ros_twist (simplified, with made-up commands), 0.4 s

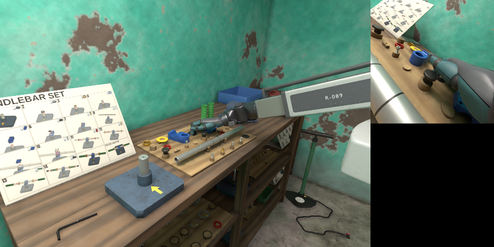R 689 195 1, 17 38 -91, 75 55 37, 0, tips 64 96 79, 24 88 110, 4 97 116, -14 93 111, -33 76 97. Base. Camera -53 769 433, 78 -51 -36, -55 -84 2

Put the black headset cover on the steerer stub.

twist: {linear: {x: 0.000, y: -0.002, z: 0.025}, angular: {x: -0.01, y: 0.00, z: 0.00}}
gripper: {position: 0.000}
thumb: {thumb_x: 0.000, thumb_y: 0.000, thumb_z: 0.000}
index: {index_x: 0.000, index_y: 0.000, index_z: 0.000}
middle: {middle_x: 0.001, middle_y: -0.007, middle_z: 0.000}
ring: {ring_x: -0.001, ring_y: -0.011, ring_z: -0.002}
little: {little_x: 0.000, little_y: 0.000, little_z: 0.000}
cmd_vel: {linear: {x: 0.000, y: 0.000}, angular: {z: 0.000}}
